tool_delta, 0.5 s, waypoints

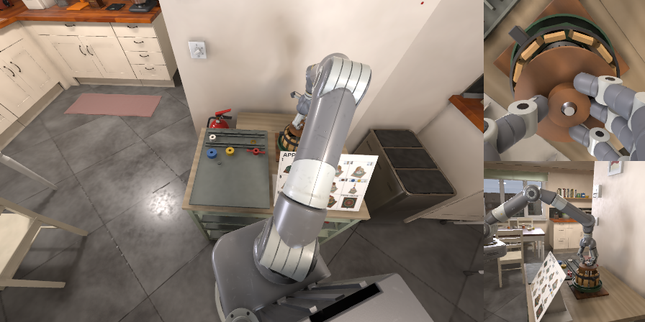R 320 696 739, 3 100 3, 75 -4 66, 40, tips 0 -28 175, 30 18 176, 0 36 179, -30 17 176. Base. Camera 907, 0 81 58, 100 0 0

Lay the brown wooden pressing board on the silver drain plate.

R500497568500500500486t500515495i500500500m500476494r500499500 B500500500
